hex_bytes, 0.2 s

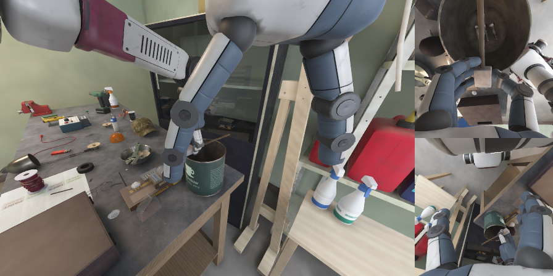R 45 73 111, 0 100 0, -100 0 0, 126, tips 0 -75 145, 23 74 147, 0 74 147, -23 74 147. L -53 250 399, -3 100 5, 56 5 -83, 28, tips 0 21 144, 23 -14 144, 0 -25 147, -23 -22 146. Camera 446, 0 47 88, 100 0 0

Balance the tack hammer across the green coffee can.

8008008008008008000008008008008008008008008008008008008007FE809838800800800E42800800800800800800800800800800800800
